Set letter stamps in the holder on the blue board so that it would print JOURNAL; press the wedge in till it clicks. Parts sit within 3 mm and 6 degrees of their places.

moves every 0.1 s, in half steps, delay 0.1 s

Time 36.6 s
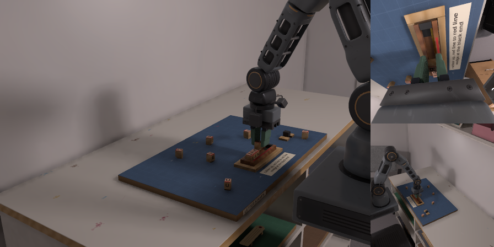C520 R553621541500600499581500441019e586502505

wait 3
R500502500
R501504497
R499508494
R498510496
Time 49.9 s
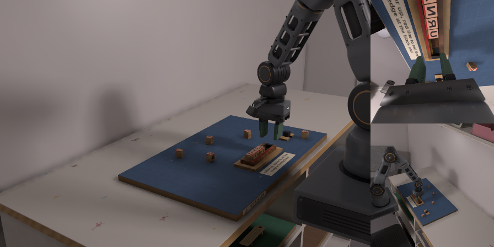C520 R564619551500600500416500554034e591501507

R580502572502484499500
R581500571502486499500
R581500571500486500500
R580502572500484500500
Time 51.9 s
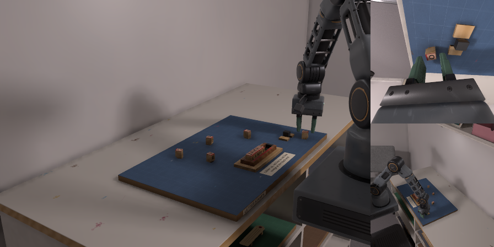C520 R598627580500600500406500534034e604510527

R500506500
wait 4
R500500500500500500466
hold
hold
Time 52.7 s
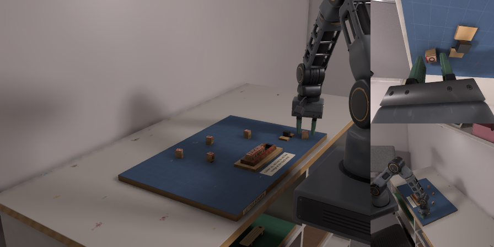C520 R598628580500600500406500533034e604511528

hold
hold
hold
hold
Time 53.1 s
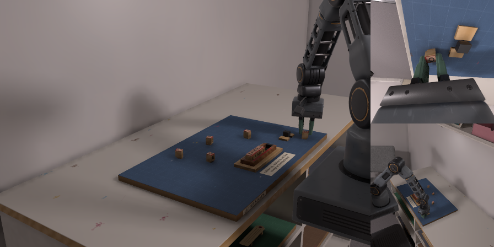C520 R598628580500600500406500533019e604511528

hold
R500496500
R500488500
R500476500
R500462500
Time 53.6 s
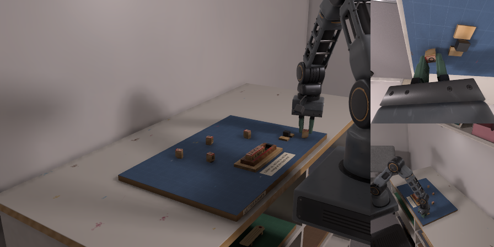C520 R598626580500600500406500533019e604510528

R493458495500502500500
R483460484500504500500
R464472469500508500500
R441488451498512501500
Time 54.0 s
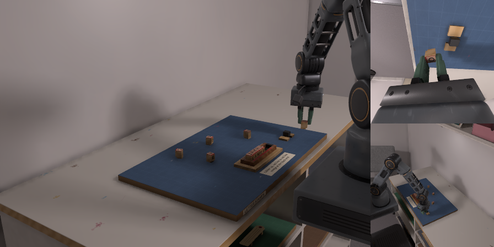C520 R595617577500600501407500536019e604506521

R424496440498514501500
R418500432500516500500
R417500430500518500500
R415500431498518501500
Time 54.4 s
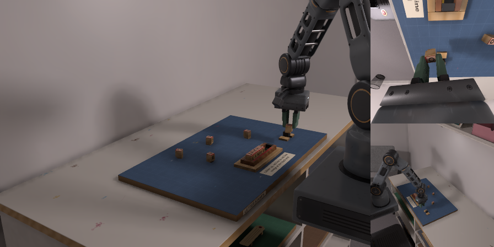C520 R579617564500600501411500546019e598502514

R420502436498516501500
R426504439498516501500
R444510452498512501500
R465516471501506502500
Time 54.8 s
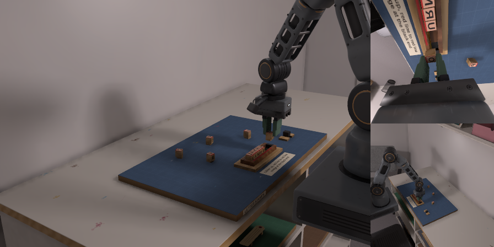C520 R562617550501600500418501557019e591501507

R485516488
R495512496498502501500
R499508498
R498504501500500500500
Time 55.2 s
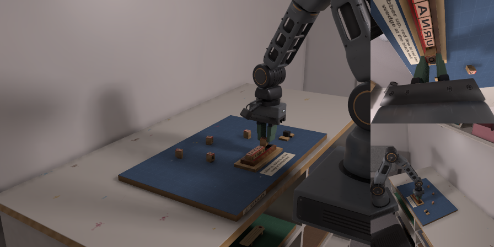C520 R559620548500600500419500559019e588502508

hold
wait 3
R500502500
R498506496
R497508495
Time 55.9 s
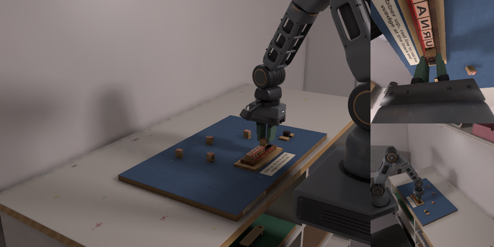C520 R559621548500600500419500558019e588502508

R498510496
R500510500
R500508500
R498508501
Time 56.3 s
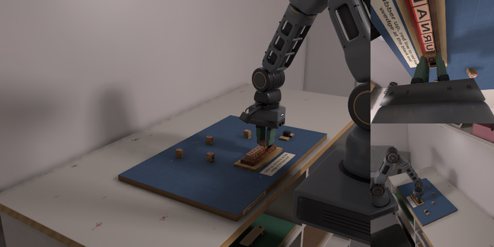C520 R558623547500600500419500558019e587503509

R500510500
R499510498
R498508496
R497506495
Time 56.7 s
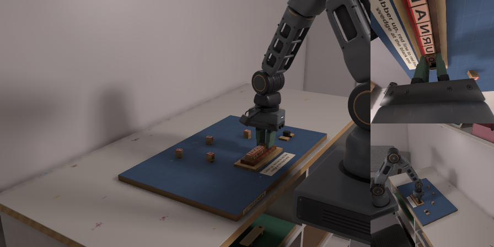C520 R558625547500600500419500558019e586504510

hold
hold
R500502500500500500515
hold
hold
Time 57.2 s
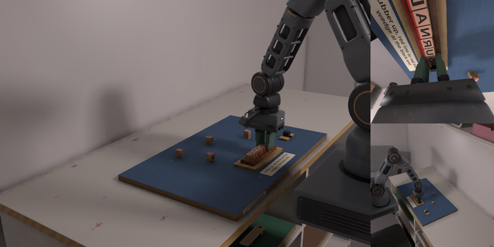C520 R558625546500600500419500558019e585504510

hold
R500500500
hold
hold
R500494500
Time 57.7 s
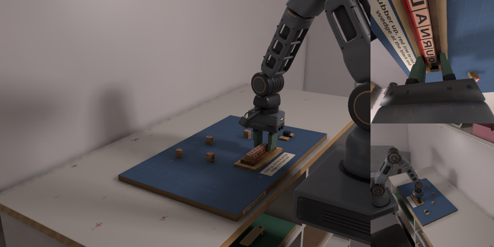C520 R558626546500600500419500558034e585504511

R500488500
R500480500
R497470499
R479472498500496500500
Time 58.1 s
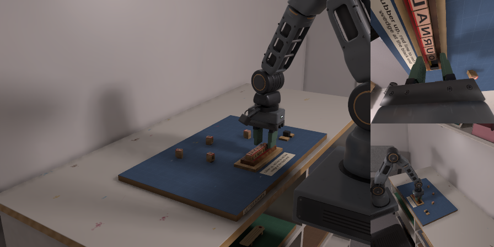C520 R558623546500600500419500558034e586503509

R453482495500492500500
R420492494500488500500
R394498491500484500500
R377500489500482500500
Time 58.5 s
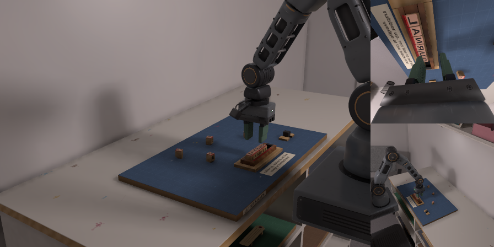C520 R548619546500600500416500554034e584503507

R376500487498482501500
R376500487498482501500
R375500488500482500500
R376502490501482502500
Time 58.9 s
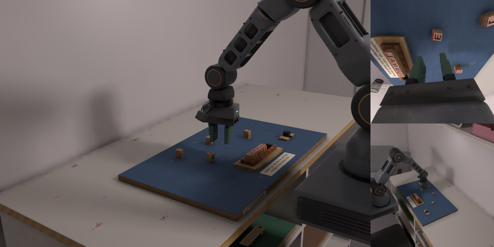C520 R518619543501600500408501540034e566513507

R380502490499482503500
R408504491499486503500
R438508494501490502500
R468510499
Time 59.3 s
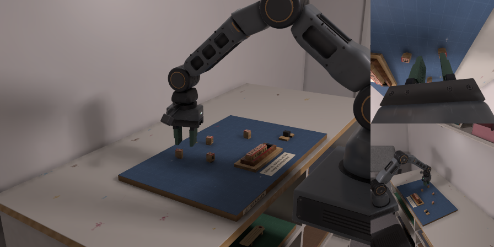C520 R495619541500600500404500529034e555522508

R488512499
R498510501
R500508500
hold
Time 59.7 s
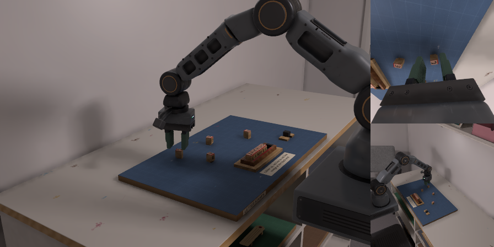C520 R492622541500600500404500528034e554524508

hold
hold
R501506506
R500514509
R499522507
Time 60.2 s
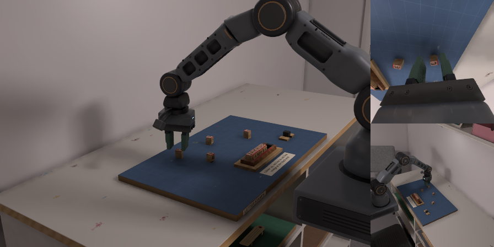C520 R492623541500600500404500528034e553525509

R499522503
R501520502
R501512502
R500506500500502500500
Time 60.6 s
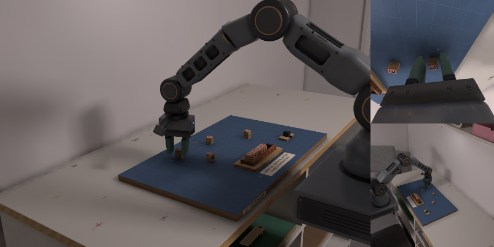C520 R492627542500600500404500528034e552527509

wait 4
R500500500500500500466
hold
hold
hold
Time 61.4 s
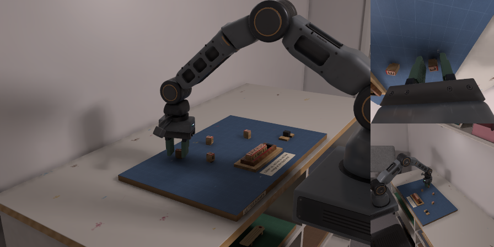C520 R492628542500600500404500529034e552528510

hold
hold
hold
hold
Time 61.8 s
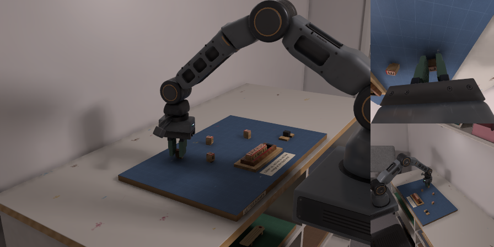C520 R492628542500600500404500529019e552528510

R500496500
R500488500
R500476500
R500462500
R505458502499506498500
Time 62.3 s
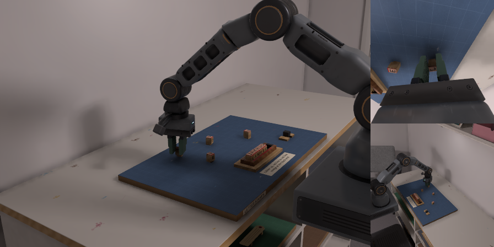C520 R492625542500600500404500529019e553526509

R514462502499520498500
R530474505500542500500
R547486508500570500500
R561496509498588501500
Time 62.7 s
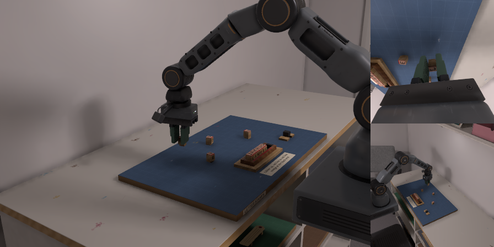C520 R497617543500600500414500551019e559519508

R564500507500594500500
R567500508499598498500
R567500508499598498500
R567500508500598500500
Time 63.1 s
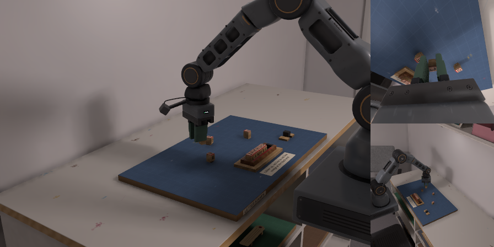C520 R509617544500600500461500592019e565514508

R567500508500598500500
R567500508499598498500
R565500509499598498500
R568498510499600498500
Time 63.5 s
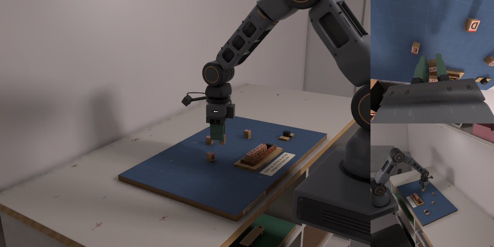C520 R524617546500600500533500594019e572509508

R568498510500598500500
R565500509500596500500
R566500506499598498500
R567500508499600498500
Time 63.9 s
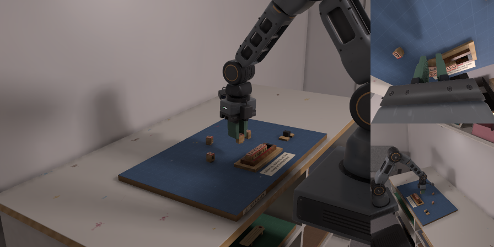C520 R539617548500600500588500547019e580505508

R568500510500600500500
R565500509500596500500
R560500507500588500500
R546502506499568498500
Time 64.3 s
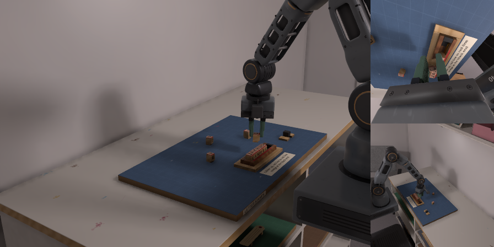C520 R555617550500600500594500466019e589501507

R527504504499540498500
R512506501500518500500
R504506500502506499500
hold
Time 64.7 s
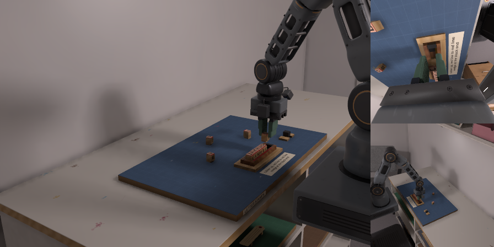C520 R560618550500600500582500443019e590501507

R498500501500500500500
hold
R500500500
hold
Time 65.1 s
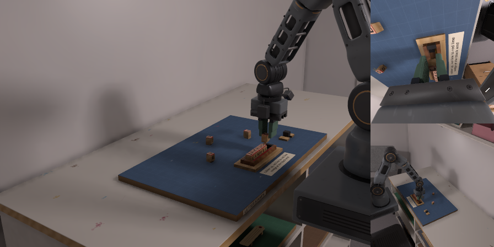C520 R560618550500600500581500442019e590501507

hold
R499502498
R498506496
R499510498
R498510501
R498510501
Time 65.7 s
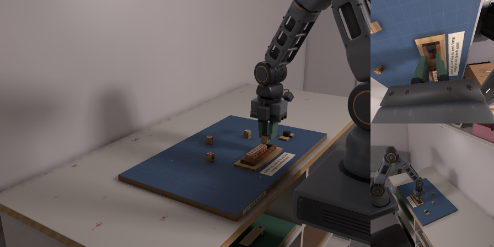C520 R560619550500600500581500442019e589502508

R500510500
R502512499
R500512500
R498510501
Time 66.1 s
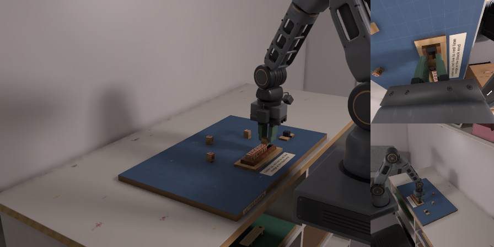C520 R560622550500600500581500442019e588503510

R498508501
R500510500
R499512498
R498508496
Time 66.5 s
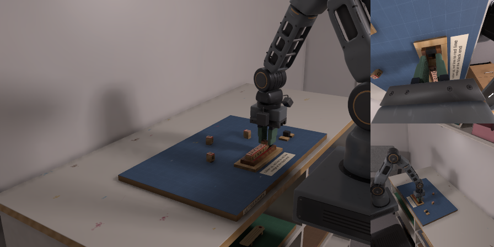C520 R560624550500600500581500442019e587504511

R498506496
R498504496
hold
R499502498
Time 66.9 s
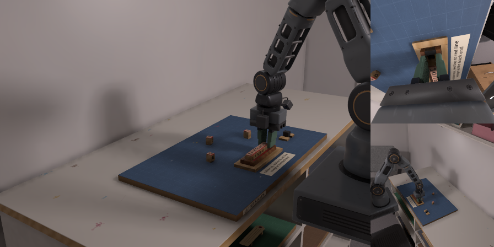C520 R560625549500600500581500442019e586504512

hold
hold
R500500500
hold
hold
hold
R500500500500500500515
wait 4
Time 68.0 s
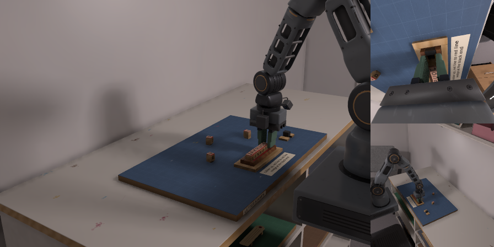C520 R560625549500600500581500442020e586504512

hold
hold
hold
R499498498
R499492498
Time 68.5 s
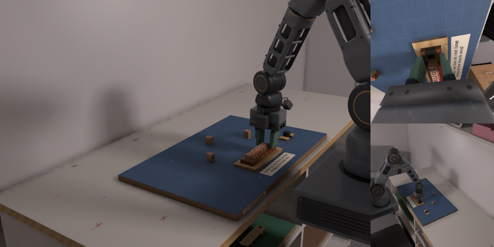C520 R560625549500600500581500442034e586504512

R500484500
R501474502
R506470512
R521478532
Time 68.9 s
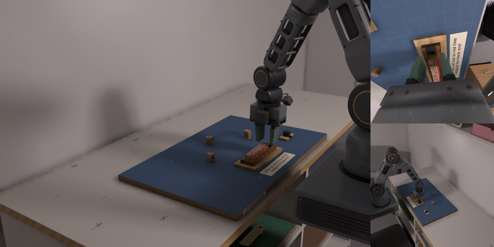C520 R560621550500600500581500442034e588503510

R541488558
R561496583
R572498600
R574502604
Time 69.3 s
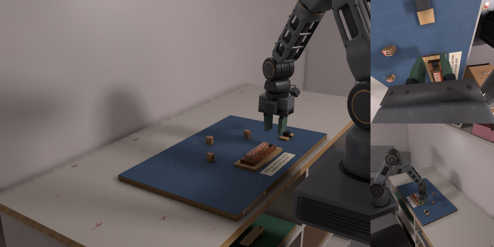C520 R570618564500600500581500442034e592503513

R565504592
R548508567
R526512538
R511516517
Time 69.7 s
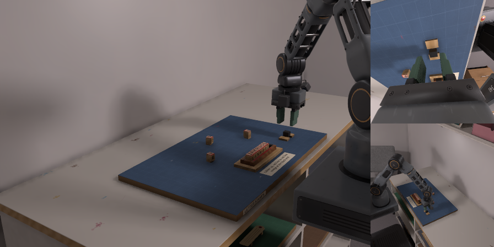C520 R582620581500600500581500442034e597508524

R503516505
R500510500
hold
hold
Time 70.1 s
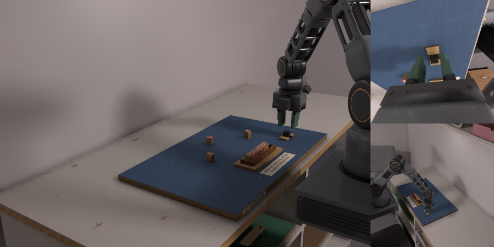C520 R583622582500600500581500442034e597510527

R502508499
R504516498
R504522498
R504524498
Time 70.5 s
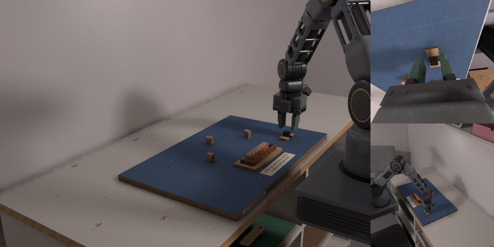C520 R584625582500600500581500442034e597512528

R502520499
R500514500
hold
R500504500
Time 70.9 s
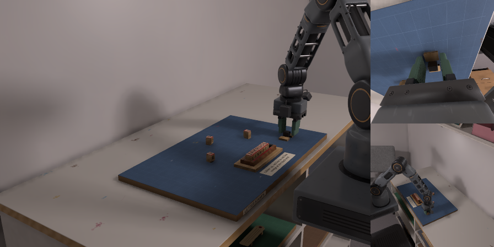C520 R584629582500600500581500442034e597513530

R500502500
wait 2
R500498500500500500466
hold
R500500500
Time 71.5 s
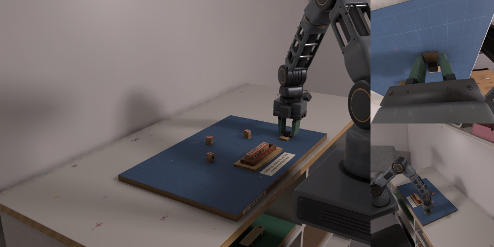C520 R584629582500600500581500442034e597513530

hold
hold
hold
R500496500
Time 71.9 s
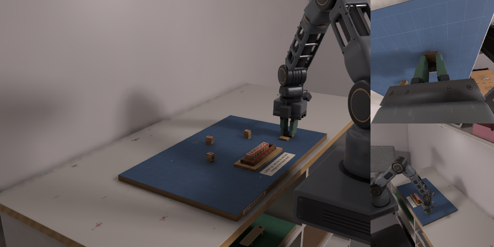C520 R584629582500600500581500442019e597513530

R500488500
R500476500
R500462500
R495458494
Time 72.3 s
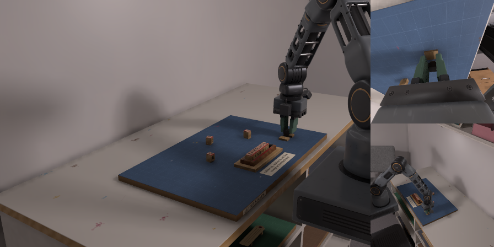C520 R584626582500600500581500442019e597512529

R486460482
R473472465
R457486443
R446498426
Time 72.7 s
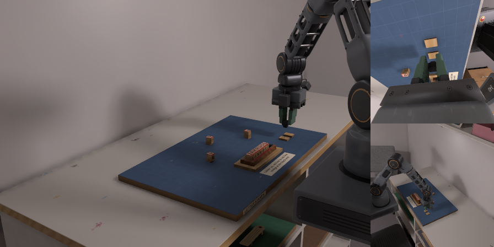C520 R581618578500600500581500442019e597507522

R442500422
R442500422
R447504428
R458510445498502501500
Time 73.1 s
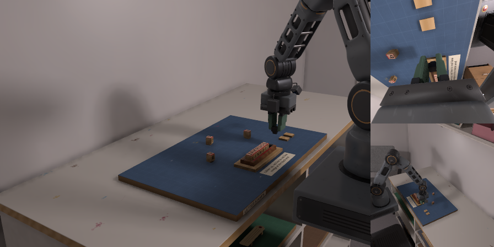C520 R569618562501600501581500442019e593503513

R475514468
R490516485
R495514496
hold
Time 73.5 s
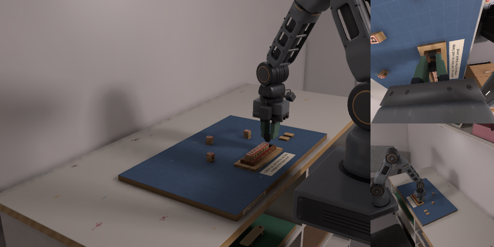C520 R562621553500600500581500441019e589503511

R501502502
hold
hold
hold
